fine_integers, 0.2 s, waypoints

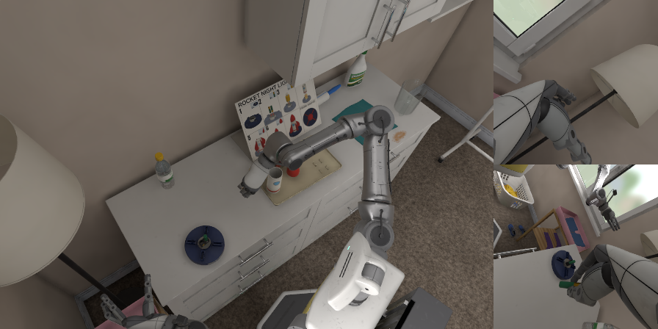R 539 -106 196, 36 13 -92, -21 98 5, 1, tips 17 38 134, 19 61 135, 7 49 68, -11 46 60. L 545 406 319, 94 -34 5, -34 -94 -3, 104, tips 9 10 133, 25 -112 135, 7 -113 135, -11 -113 131. Base. Camera 139 393 1333, 35 -43 -83, -76 -65 2
53909,-10555,19554,-2784,27396,1301,75,1652,3812,13389,1850,6146,13535,715,4866,6805,-1105,4637,5997,54527,40586,31936,19824,-3853,20947,10370,877,988,13310,2492,-11247,13484,651,-11253,13532,-1137,-11320,13130,0,0,0

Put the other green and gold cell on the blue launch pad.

54796,-4473,18515,-5546,25950,2193,10,1926,6268,12417,2189,3777,12470,714,4872,6803,-1102,4581,6022,54536,40595,31960,19805,-3873,20958,10370,877,986,13311,2492,-11248,13484,651,-11251,13532,-1137,-11320,13130,-2,11,0
